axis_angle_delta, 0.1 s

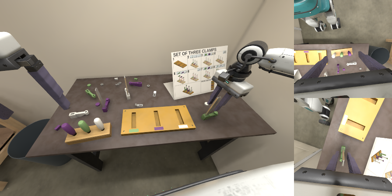R 394 -417 950, 0 0 -100, 100 10 0, 34. L 376 230 1130, 0 0 -100, 0 100 0, 128. Base. Camera 149 -18 1341, 68 -15 -72, -22 -97 0

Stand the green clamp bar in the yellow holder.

right position: 0.0 0.0 -1.4; rotation: 0.42 -0.90 -0.08 0.2
left position: 0.0 0.0 0.0
